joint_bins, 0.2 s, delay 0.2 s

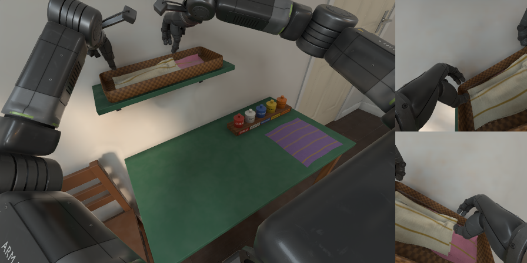R joints 105 18 -80 72 51 -66 61, 675 -30 1244, 41 14 -90, 91 0 42, 30, tips 15 24 124, 24 70 125, 6 70 126, -10 40 66, -21 39 59. L joints 92 31 -57 79 45 -72 42, 676 174 1243, 42 -9 -90, -91 0 -42, 31, tips 15 -24 124, 24 -70 125, 6 -70 125, -10 -40 66, -21 -39 60. Torso joints 322. Base. Camera 46 190 1416, 69 -30 -66, -48 -87 -10

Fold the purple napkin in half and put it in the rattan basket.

133 143 128 158 134 113 139 97 128 127 128 128 128 128 128 129 128 128 128 128 128 128 128 132 133 126 151 134 110 143 97 128 129 128 128 127 128 128 127 128 128 128 128 128 128 128 128 128 128 128
